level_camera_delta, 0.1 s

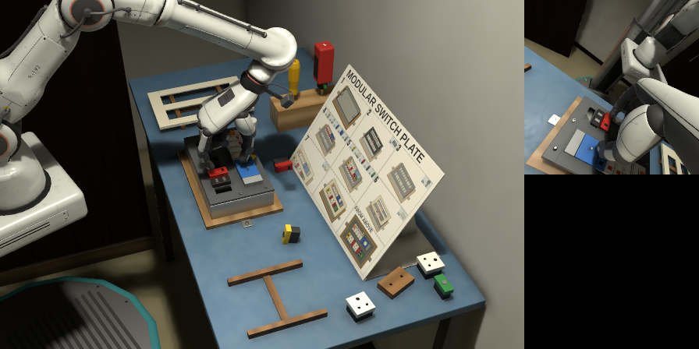R -90 1045 1202, 2 100 1, -95 2 -32, 38, tips 21 26 176, 21 108 178, 9 63 96, -14 58 85, -31 57 77. Base. Camera 1155, 0 67 74, 100 1 0

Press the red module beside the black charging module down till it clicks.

R515505507501500495501t500499500i500500500m500499508r500500505l501500505
